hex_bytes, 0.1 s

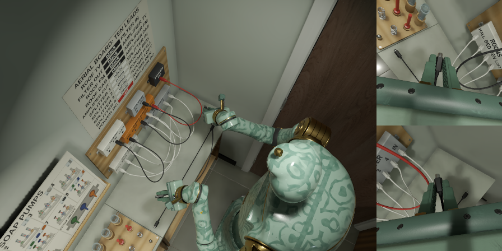R 65 1354 696, -36 71 61, 92 17 35, 14. L -138 1350 300, -73 68 11, -18 -35 92, 14. Base. Camera 1593, -2 91 42, 100 2 0

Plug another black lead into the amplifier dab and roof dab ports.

8D574C78E8827E47A5FF48D68B979E76E7C3834FF6800800800
